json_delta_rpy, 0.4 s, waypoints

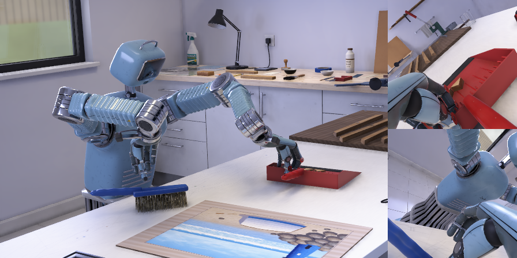R 455 -303 110, 5 1 -100, -82 57 -4, 75, tips 17 44 128, 25 135 127, 7 135 127, -11 135 122, -28 138 106. L 672 139 38, 0 0 -100, -13 -99 0, 0, tips 16 -79 125, 23 -95 126, 6 -93 125, -12 -88 119, -28 -92 106. Camera 1757 -1560 598, -64 74 -20, 76 65 -5

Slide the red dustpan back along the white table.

{"right": {"position": {"x": -0.2, "y": 0.1, "z": 71.5}, "rotation": {"roll": -3.5, "pitch": -4.6, "yaw": -8.3}, "thumb": {"thumb_x": -0.2, "thumb_y": -1.3, "thumb_z": -0.2}, "index": {"index_x": 0.0, "index_y": 0.6, "index_z": 0.1}, "middle": {"middle_x": 0.0, "middle_y": 0.1, "middle_z": 0.2}, "ring": {"ring_x": 0.1, "ring_y": -0.3, "ring_z": -0.4}, "little": {"little_x": 0.1, "little_y": 0.1, "little_z": 0.1}}, "left": {"position": {"x": 0.8, "y": -0.4, "z": 0.3}, "rotation": {"roll": -0.5, "pitch": -0.2, "yaw": -0.9}, "thumb": {"thumb_x": 0.3, "thumb_y": -14.7, "thumb_z": -5.1}, "index": {"index_x": -1.5, "index_y": 13.2, "index_z": -5.2}, "middle": {"middle_x": -0.7, "middle_y": 4.7, "middle_z": -1.4}, "ring": {"ring_x": 0.1, "ring_y": 1.7, "ring_z": -0.8}, "little": {"little_x": 0.8, "little_y": -0.1, "little_z": -0.8}}}
